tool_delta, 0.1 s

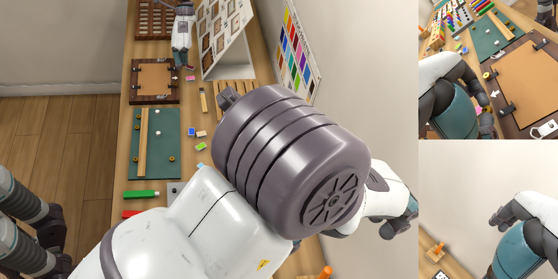R 164 448 233, 0 100 0, 94 0 34, 119, tips 21 -14 152, 30 130 154, 6 130 155. L -66 946 1134, 0 100 -2, -7 2 100, 2, tips 24 -41 133, 27 -72 135, 9 -55 80. Base. Camera 988, 3 76 64, 100 -4 0

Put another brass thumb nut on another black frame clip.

R500500500 L498502503499500500498t501497499i500503499m500500500 B500500500
